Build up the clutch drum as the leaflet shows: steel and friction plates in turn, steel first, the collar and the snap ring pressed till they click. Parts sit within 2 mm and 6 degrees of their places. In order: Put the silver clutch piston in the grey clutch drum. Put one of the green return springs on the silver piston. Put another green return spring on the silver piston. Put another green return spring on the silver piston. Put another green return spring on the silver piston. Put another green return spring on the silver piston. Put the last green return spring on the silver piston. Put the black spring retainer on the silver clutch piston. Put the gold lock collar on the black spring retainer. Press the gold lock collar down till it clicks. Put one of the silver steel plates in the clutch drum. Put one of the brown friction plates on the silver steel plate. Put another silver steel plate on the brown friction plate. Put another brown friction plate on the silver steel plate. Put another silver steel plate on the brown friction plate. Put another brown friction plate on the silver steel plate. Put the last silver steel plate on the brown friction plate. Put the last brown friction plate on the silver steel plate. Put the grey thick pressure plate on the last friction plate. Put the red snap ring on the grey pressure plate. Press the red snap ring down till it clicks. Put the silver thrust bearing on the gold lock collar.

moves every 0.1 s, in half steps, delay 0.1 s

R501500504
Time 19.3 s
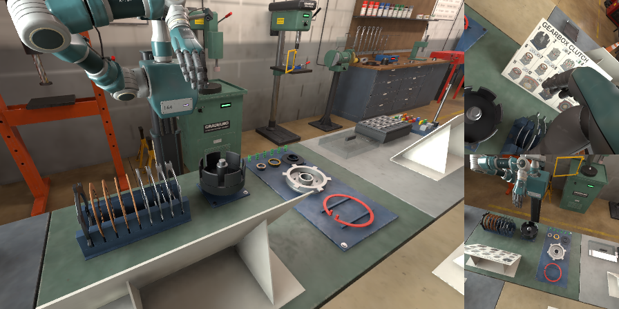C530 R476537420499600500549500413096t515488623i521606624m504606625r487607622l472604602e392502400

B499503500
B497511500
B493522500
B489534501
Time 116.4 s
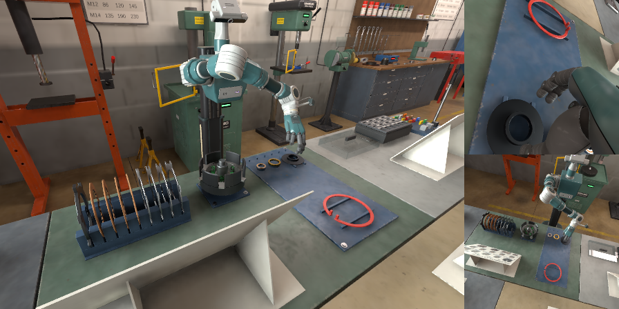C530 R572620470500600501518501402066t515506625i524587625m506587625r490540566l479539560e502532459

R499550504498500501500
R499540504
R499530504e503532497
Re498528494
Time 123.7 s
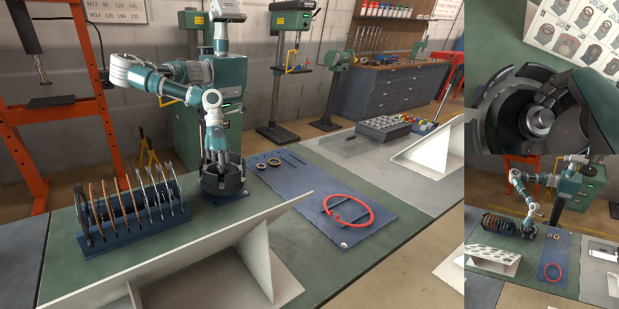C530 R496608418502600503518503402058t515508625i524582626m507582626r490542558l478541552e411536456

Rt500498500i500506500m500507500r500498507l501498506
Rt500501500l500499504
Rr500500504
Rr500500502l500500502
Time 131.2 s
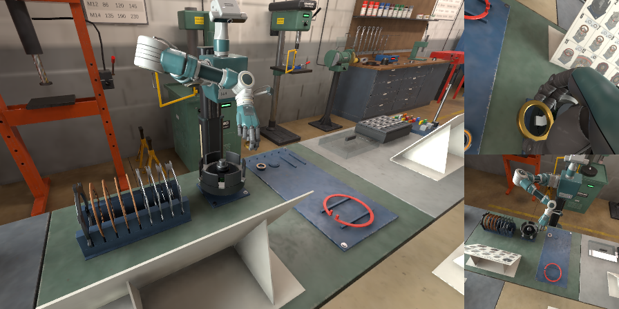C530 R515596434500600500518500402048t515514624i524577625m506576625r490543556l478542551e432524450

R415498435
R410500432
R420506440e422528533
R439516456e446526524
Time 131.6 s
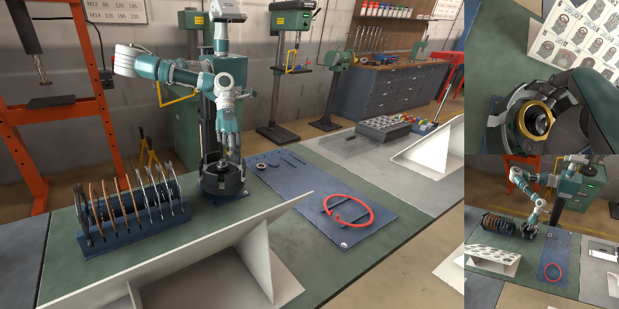C530 R500596421500600500518500402048t515514624i524577625m506576625r490543556l478542551e414530456

R467520476e470526512
R485512491e485522504
R498502501
R501498504
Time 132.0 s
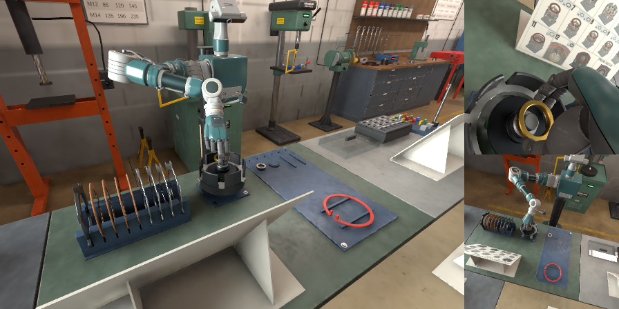C530 R495599418500600500518500402048t515514624i524577625m506576625r490543556l478542551e410533458

hold
hold
R501508502
R503518503
R503524503
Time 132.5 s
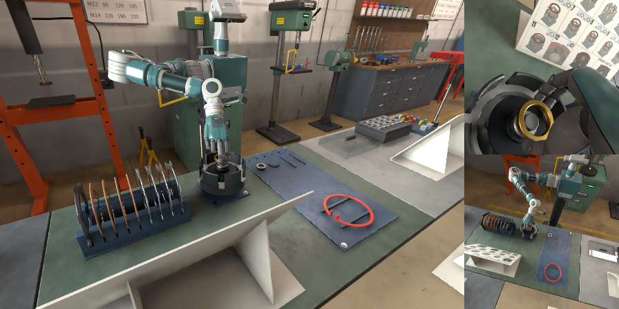C530 R495600418500600500518500402048t515514624i524577625m506576625r490543556l478542551e410534457

R503524503
R501524502
R501520502
R501512504
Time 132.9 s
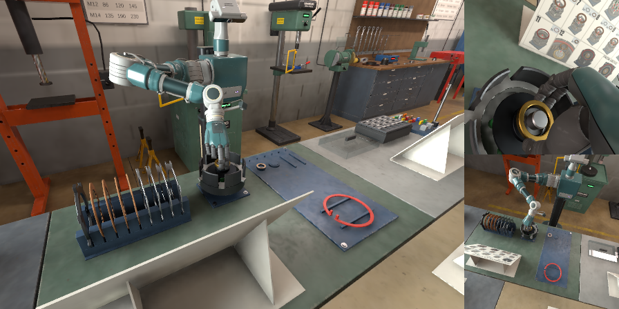C530 R495606418500600500518500402048t515514624i524577625m506576625r490543556l478542551e411536456

hold
R501498504
hold
Rt501516498i499491499m500492499
Rt500506500i499497500m500497500
Rt500499500i500501500m500501500
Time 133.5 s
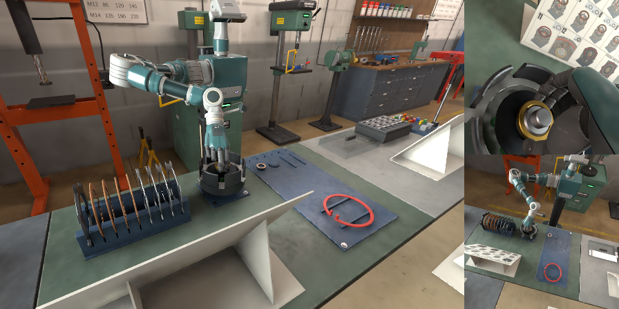C530 R495607418500600500518500402050t515512624i524578626m506577626r490543556l478542551e411536456

Rt500499500i500501500
Rt500499500i500502500m500502500
Rt500498500i500502500m500502500
Rt500496500i500504500m500504500
hold
Rt500499500i500503500m500503500r500498504l501498502
Rt500501500m500502500r500499503l500499503
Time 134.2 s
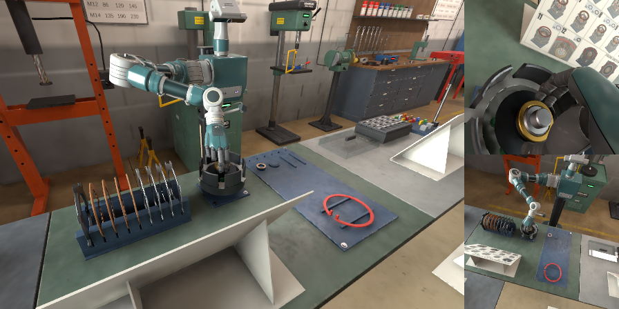C530 R495606418500600500518500402059t515508624i524582626m506582625r490543556l478542551e411536456

R501498504t500502500r500498507l501498506
R501486504r500500504l500499504
R502474506r500500504
R502476506r500500502l500500502
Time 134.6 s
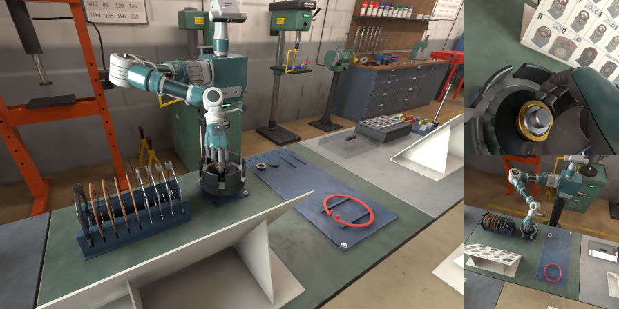C530 R495605418500600500518500402058t515509624i524583626m506583625r490541562l479540556e410535457

Rr500500502
hold
Rr500499501l500500501
Rt500503500i500497500m500497500r500499502l501499502
Rt500509500i500492500m500492500
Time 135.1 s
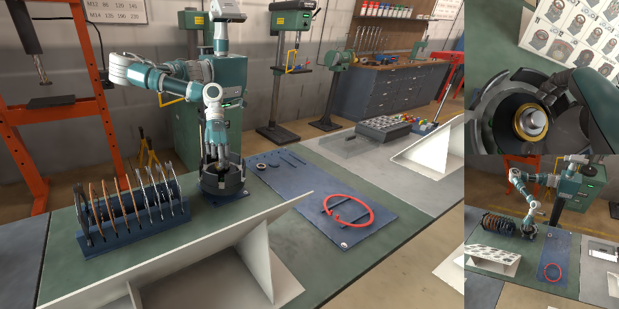C530 R495603418500600500518500402057t515510624i524583626m506583625r490541565l478539559e410535457

Rt500512500i500488500m500488500
Rt500501500i499499500m500499500
Rt501512498i499494499m500494498r500500499l500501499
Rt501500500i500497500m500497500r499500500l500501500
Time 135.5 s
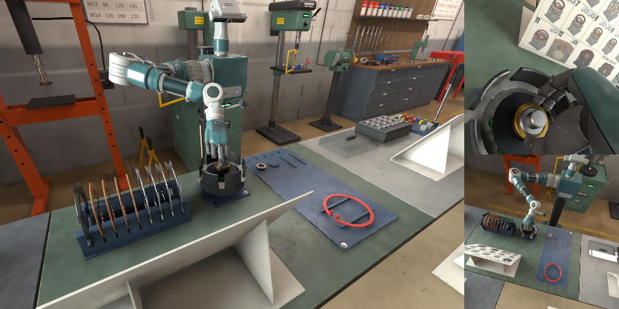C530 R495603418500600500518500402042t515518624i524575626m506575625r490540566l479539560e410535457

Rt500503500i500495500
Rt500505500i500497500m500498500
Rt502524494i499489497m500490497r500500497l500500498
Rt500501500i500499500m500499500r501500500l500499500
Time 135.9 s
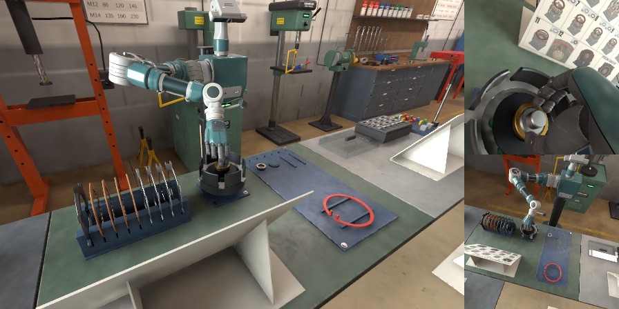C530 R495603419500600500518500402019t516531623i523565624m506566624r490541565l479540559e410535457

Ri500503500m500502501
Rt499490502
Rt500495501
Rt500499500
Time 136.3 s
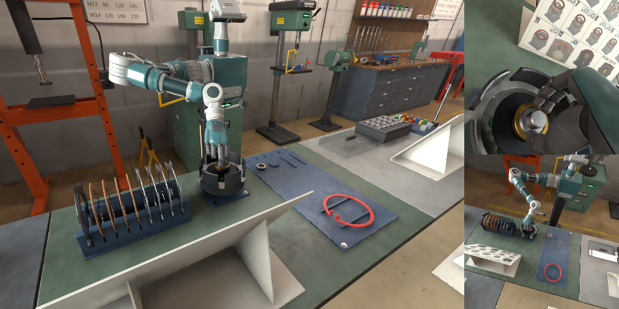C530 R495603418500600500518500402033t515523624i523571625m506570625r490540566l479539560e410535457

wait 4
R501498504
hold
hold
hold
R502506501
R501514504
R501518504
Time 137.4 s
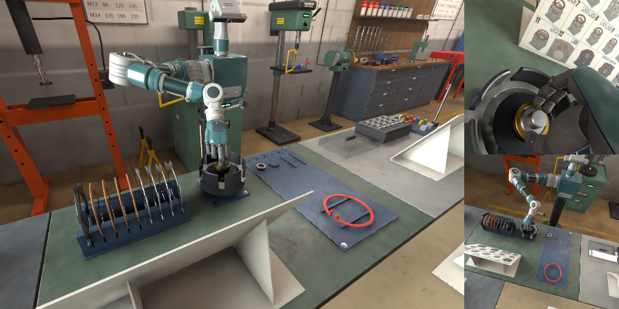C530 R496604418500600499518499402033t515523624i523571625m506570625r490540566l479539560e410535457

R501522504
R501530504502500501500t500501500i500501500
R499536504t501508499i500499500m500498500r500500499l500501499
Rt501509499i500498500r500500497l501501498
